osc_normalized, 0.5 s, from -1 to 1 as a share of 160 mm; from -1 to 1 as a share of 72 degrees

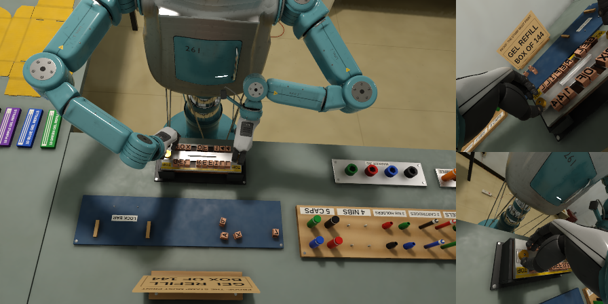R 392 -111 100, -2 2 -100, -84 54 3, 26, tips 15 27 124, 24 67 125, 6 68 126. L 391 107 101, 3 -1 -100, -100 10 -3, 23, tips 15 -28 124, 23 -66 125, 6 -66 125. Base. Camera 860 -15 1017, -46 9 -89, 0 100 10

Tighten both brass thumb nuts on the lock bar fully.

[0.004, 0.002, -0.020, 0.000, -0.001, 0.658, 0.45, 0.000, 0.000, 0.000, 0.000, 0.000, 0.000, 0.000, 0.000, 0.000, 0.005, 0.001, -0.029, 0.001, -0.003, 0.366, 0.46, 0.000, 0.000, 0.000, 0.000, 0.000, 0.000, 0.000, 0.000, 0.000, 0.000, 0.000, 0.000]
